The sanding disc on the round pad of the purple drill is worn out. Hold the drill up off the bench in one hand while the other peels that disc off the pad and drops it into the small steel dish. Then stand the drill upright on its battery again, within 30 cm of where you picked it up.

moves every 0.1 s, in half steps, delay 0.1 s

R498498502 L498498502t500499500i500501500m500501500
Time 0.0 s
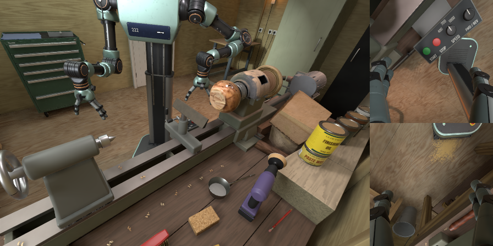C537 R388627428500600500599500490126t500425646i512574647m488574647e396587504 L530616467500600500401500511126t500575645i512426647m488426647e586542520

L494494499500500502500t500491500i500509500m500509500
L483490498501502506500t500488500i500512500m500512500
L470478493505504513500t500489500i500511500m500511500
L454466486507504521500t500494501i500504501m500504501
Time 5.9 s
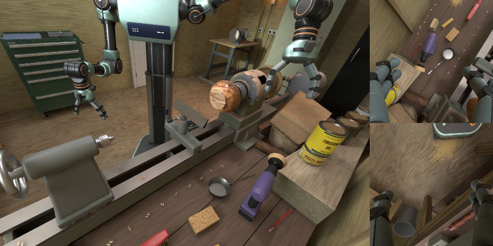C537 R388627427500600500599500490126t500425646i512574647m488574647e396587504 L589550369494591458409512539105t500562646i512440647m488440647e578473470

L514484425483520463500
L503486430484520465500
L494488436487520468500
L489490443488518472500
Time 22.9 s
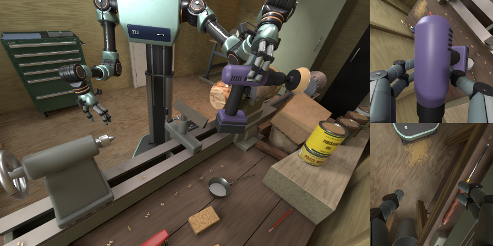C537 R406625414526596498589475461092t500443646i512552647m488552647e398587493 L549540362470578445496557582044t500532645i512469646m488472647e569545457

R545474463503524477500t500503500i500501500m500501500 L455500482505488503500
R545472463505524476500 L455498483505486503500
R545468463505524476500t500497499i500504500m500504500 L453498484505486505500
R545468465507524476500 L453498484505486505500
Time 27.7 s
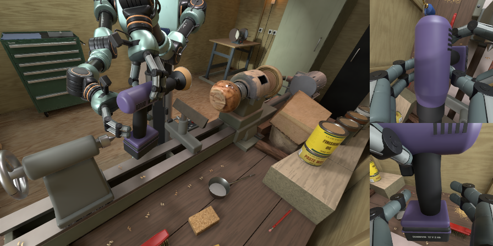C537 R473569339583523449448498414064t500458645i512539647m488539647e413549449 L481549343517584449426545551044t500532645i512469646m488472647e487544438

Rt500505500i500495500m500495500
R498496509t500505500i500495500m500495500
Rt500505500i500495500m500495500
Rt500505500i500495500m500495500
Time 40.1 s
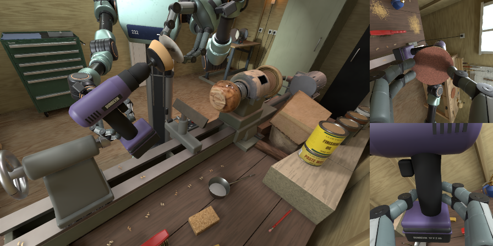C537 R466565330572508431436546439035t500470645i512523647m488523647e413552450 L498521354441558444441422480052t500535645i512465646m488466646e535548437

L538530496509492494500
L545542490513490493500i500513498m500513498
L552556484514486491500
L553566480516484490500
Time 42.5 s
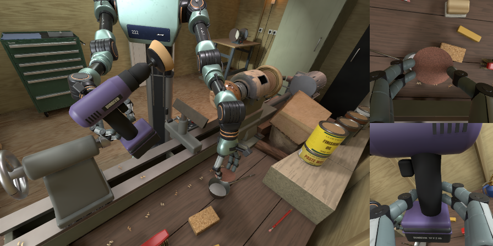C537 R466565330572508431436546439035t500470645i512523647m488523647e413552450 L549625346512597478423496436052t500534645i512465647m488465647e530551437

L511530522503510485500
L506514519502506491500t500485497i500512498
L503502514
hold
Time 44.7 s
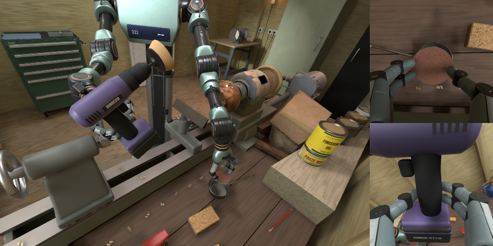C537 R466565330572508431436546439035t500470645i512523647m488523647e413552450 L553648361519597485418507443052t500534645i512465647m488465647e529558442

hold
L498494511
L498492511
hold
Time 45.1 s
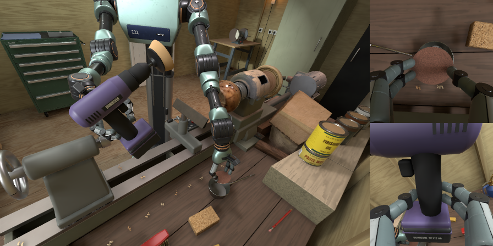C537 R466565330572508431436546439035t500470645i512523647m488523647e413552450 L553648361519597486418508443052t500534645i512465647m488465647e529556441

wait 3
Lt500486497m500511498
Rt500528490i500474490m500473489 Lt500495500i500504500m500503500
Lt500512501i500489501m500488501
Lt500521500i500478500m500478500
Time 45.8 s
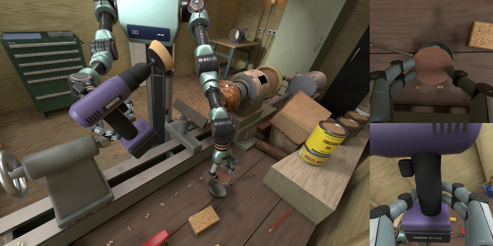C537 R466565330572508431436546439035t500470645i512523647m488523647e413552450 L553648361519597486418508443052t500535645i512465647m488465647e529557441

Lt500525500i500477500m500478500
Lt500516499i500485499m500486499
Li500494499
hold
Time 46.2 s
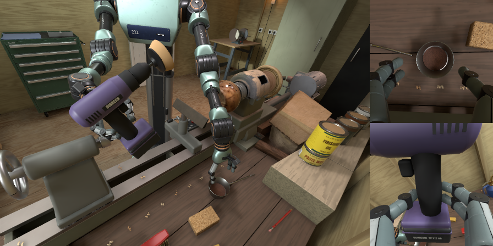C537 R466565330572508431436546439035t500470645i512523647m488523647e413552450 L553648361519597486418508443097t500557646i512443647m488444647e529557441

hold
hold
hold
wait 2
L497492507
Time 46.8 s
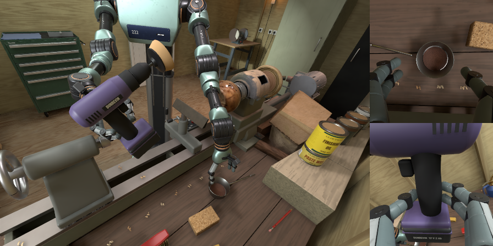C537 R466565330572508431436546439035t500470645i512523647m488523647e413552450 L553648361519597486418508443100t500559645i512442647m488442647e529557441

L497488505498500500500
L496480499
L495472495496500501500
L494458483494500499500
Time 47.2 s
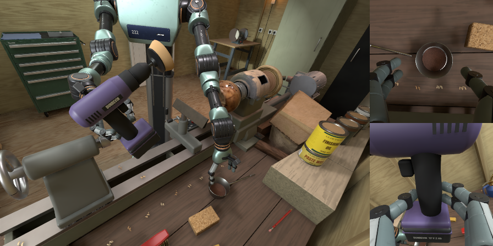C537 R466565330572508431436546439035t500470645i512523647m488523647e413552450 L553647360519597486418507443100t500559645i512442647m488442647e529556440

L493452479494500499500
L491442469492500502500
L491440469492500502500
R498490509498498500500 L487432468492502502500
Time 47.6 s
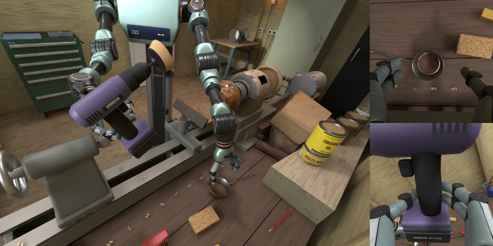C537 R466565330572508431436546439035t500470645i512523647m488523647e413552450 L552639353518597481418504443100t500559645i512442647m488442647e529554439

R499490513496498501500 L481426469494504501500
R499492515495496503500 L471418470496508501500
R500494518493494506500 L463412473500512500500
R500492518490494509500 L455404475502516502500
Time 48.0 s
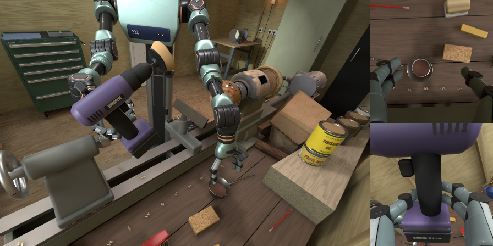C537 R467565331573508432436543436035t500470645i512523647m488523647e413552451 L549625345516596477416501445100t500559645i512442647m488442647e528549436

R502494520488492509500 L450400479502518502500
R502496520488492509500 L447394481504520501500
R502494520489492507500 L447396485504522499500
R502494520489492507500 L448392489504522499500
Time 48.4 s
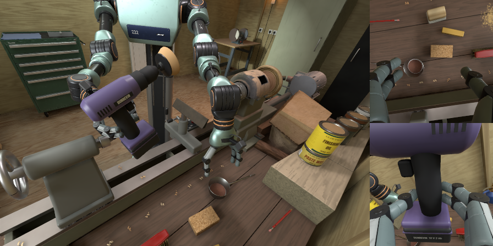C537 R467566333576507435437533430035t500470645i512522647m488522647e412553451 L539605338513597477410502456100t500559645i512442647m488442647e524541431

R501494520487492507500 L447394493504522499500
R501494520487492507500 L446394498503522497500
R501494520489494507500 L446396504503524497500
R502494520489494507500 L445394508503524497500
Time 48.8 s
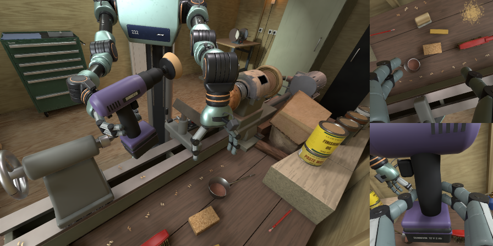C537 R468567336579506439439522424035t500470645i512522647m488522647e412553451 L528584334510597478404504472100t500559645i512442647m488442647e519530427

R502496520489494505500 L445396512505524495500
R502492520489494505500 L444396515505526493500
R501494520491494504500 L441396520504528491500
R500492518490494502500 L438402526504528491500
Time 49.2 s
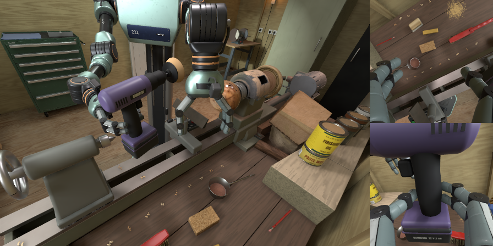C537 R469568339581506442442512419035t500470645i512522647m488522647e412555452 L516562334510597480401508490100t500559645i512442647m488442647e513519425

R500494516490496502500 L435402531506530488500
R500492516492496502500 L434412535505530487500
R502492516494496499500 L427414539504532483500
R501492514493498497500 L419424543506534480500
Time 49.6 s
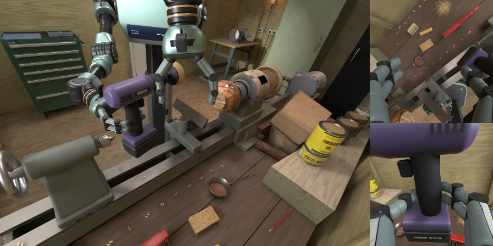C537 R470568341583504445444504417035t500470645i512522647m488522647e412556453 L503543337514597481402516512100t500559645i512442647m488442647e505510425

R498492511495500495500 L416438546505536478500
R498490509499502494500 L410460547505536476500
R499490506501502494500 L406480548504534474500
L415494542503530477500
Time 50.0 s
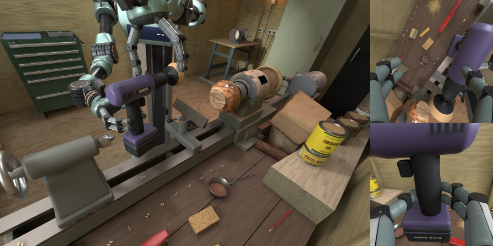C537 R470568342583500445445501417035t500470645i512522647m488522647e412556453 L485530345524595480412530538100t500559645i512442647m488442647e492505428

L428506537502526481500
L451510528501518487500
L468512522500512492500
L489504513
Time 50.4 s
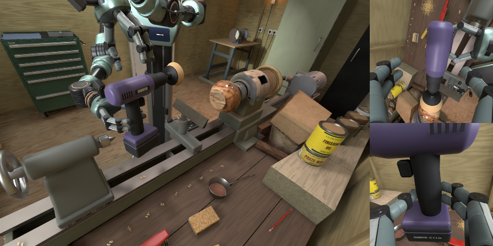C537 R470568342583499445445501417035t500470645i512522647m488522647e412556453 L470531351533591476426541554100t500559645i512442647m488442647e481508432

hold
L502496508500500500500
L502498508
hold
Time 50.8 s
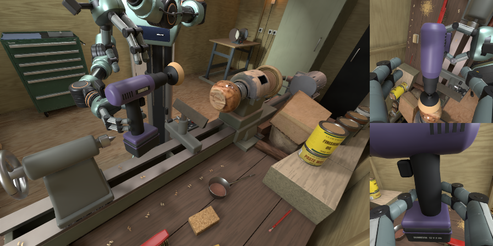C537 R470568342583499445445501417035t500470645i512522647m488522647e412556453 L468532351534591476428542555100t500559645i512442647m488442647e479509433

hold
hold
L504496509
L505498511
L505498511
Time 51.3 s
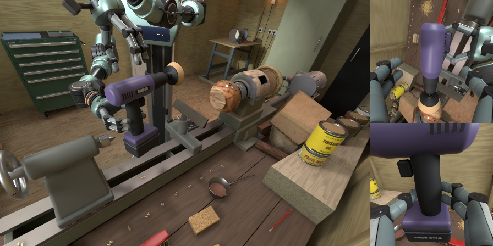C537 R470568342583499445445501417035t500470645i512522647m488522647e412556453 L468532351534591476428542555100t500559645i512442647m488442647e479509433

hold
hold
L505506505t500497500i500502500m500501500
L509516502500500502500t500493500i500505500m500504500
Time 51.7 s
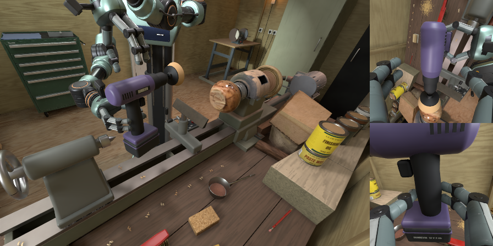C537 R470568342583499445445501417035t500470645i512522647m488522647e412556453 L468532351534591476428542556100t500559645i512442647m488442647e479510433

L512530499501502506500t500494500i500505500
L516538496501502506500i500505500m500504500
L516540496503502503500i500505500m500504500
L514534499t500499500i500505500m500504500
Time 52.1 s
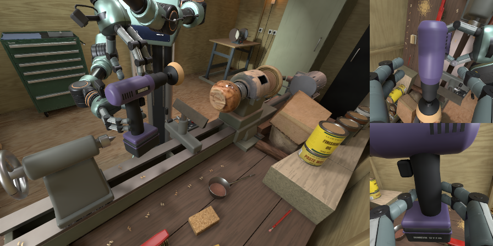C537 R470568342583499445445501417035t500470645i512522647m488522647e412556453 L470538350531592476427539556090t500553645i512447646m488446647e481515432

L512530499t500498500i500505500m500504500
L510526500t500497500i500505500m500504500
L507520503t500496500i500505500m500504500
L505512505i500505500m500504500
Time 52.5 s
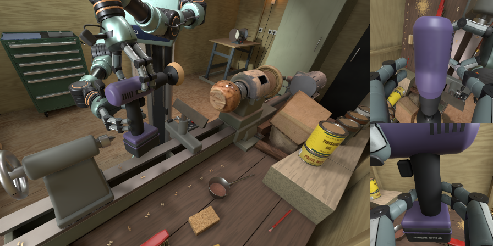C537 R470568341583499445445501417035t500470645i512522647m488522647e412556453 L473546348531592477427538557083t500552645i512452646m488450647e483518432

Lt500497500i500505500m500505500
Lt500497500i500505500m500505500
Lt500496500i500505500m500505500
L500496508t500496500i500505500m500505500
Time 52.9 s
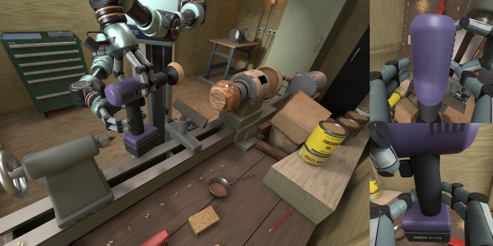C537 R470568342583499445445501417035t500470645i512522647m488522647e412556453 L474548347531592477427538557074t500548645i512458646m488456647e483520432

Lt500496500i500505500m500505500
Lt500495500i500505500m500505500
Lt500495500i500505500m500505500
Lt500495500i500505500m500505500
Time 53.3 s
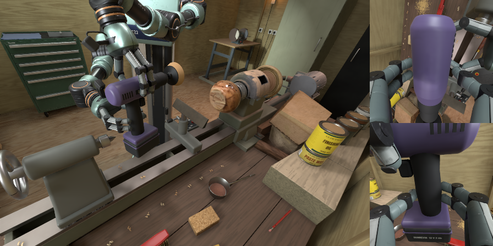C537 R470568342583499445445501417035t500470645i512522647m488522647e412556453 L474548347531592477427538557064t500543645i512463646m488461647e483520432

Lt500495500i500505500m500505500
Lt500495500i500505500m500505500
Lt500495500i500505500m500505500
Lt500495500i500505500m500505500
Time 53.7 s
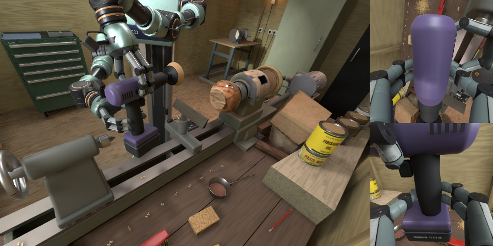C537 R470568342583499445445501417035t500470645i512522647m488522647e412556453 L474548347531592477427538557053t500537645i512469647m488467647e483520432

Lt500495500i500499500m500505500
Lt500501500i500499500m500506500
Lt500495499i500505499m500504499
Lt500484496i500514497m500513496
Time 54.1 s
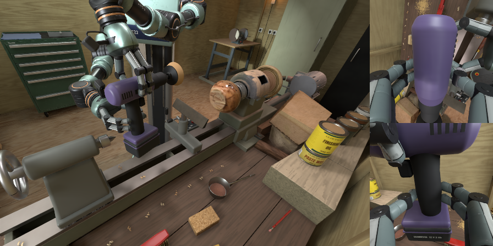C537 R470568342583499445445501417035t500470645i512522647m488522647e412556453 L474548347531592477427538557047t500534645i512469647m488470647e483520432

R500494508500500500500t500522493i500481493m500480493 Lt500472491i500522494m500520493
Rt500508498i500493498m500493498 Lt500469489i500523492m500523492
Rt500499500i500501500m500501500 Lt500469489i500523493m500523493
Rt500498500i500502500m500502500
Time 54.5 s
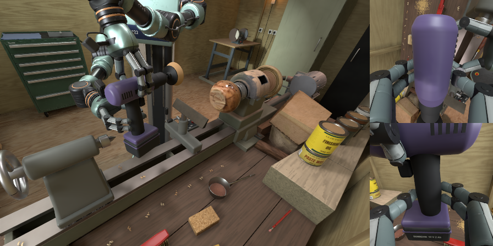C537 R470568342583499445445500417037t500469645i512522647m488523647e412556453 L474548347531592477427538557042t500532645i512473646m488473646e483520432

Rt500497500i500503500m500503500 L500492508498500500500i500523493
Rt500496500i500504500m500503500
R498500509t500489500i500515500m500515500
Rt500482500i500522500m500522500
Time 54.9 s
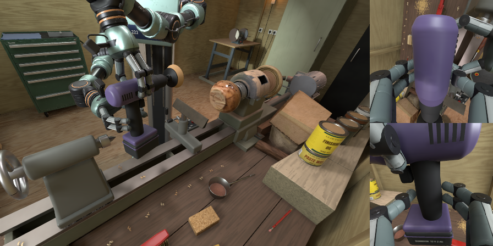C537 R470568341583499445445501417045t500465645i512526647m488527647e412556453 L474549347530593477427538557042t500532645i512473646m488473647e483521432

Rt500486500i500520500
Rt500494500
hold
hold
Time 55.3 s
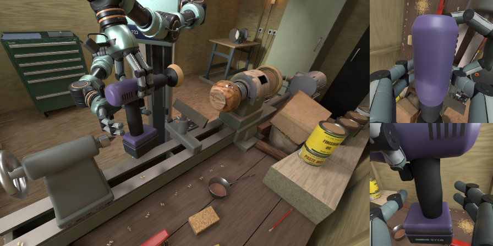C537 R470568342583499445445501417079t500450645i512547647m488547647e412556453 L474549347530592477427538557042t500532645i512473646m488473647e483521432

hold
hold
hold
R494496512
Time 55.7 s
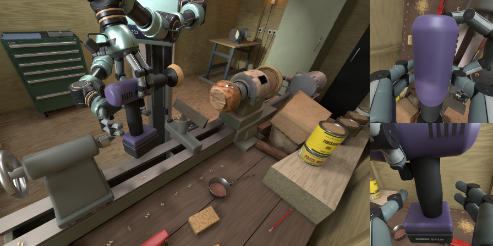C537 R470568342583499445445501417080t500451646i512548647m488547647e412556453 L474549347530592477427538557042t500532645i512473646m488473647e483521432

R487496515
R479496523 L500490508
R469494527 L502492508
R464494533500500498500 L510500506502504500500
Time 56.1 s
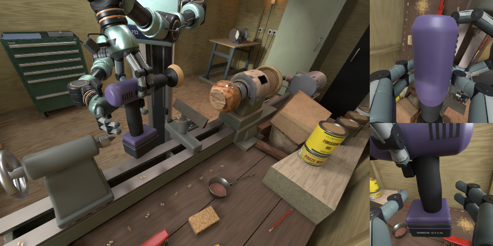C537 R467568344583499444444501417080t500451646i512548647m488547647e411560456 L474549347530592477427538557042t500532645i512473646m488473647e483521432

R464494533 L519510502504506499500
R467496528502500498500 L534526498504510499500
R472496523502500498500 L546538496506512499500
R482496519501498496500 L554550496508514498500
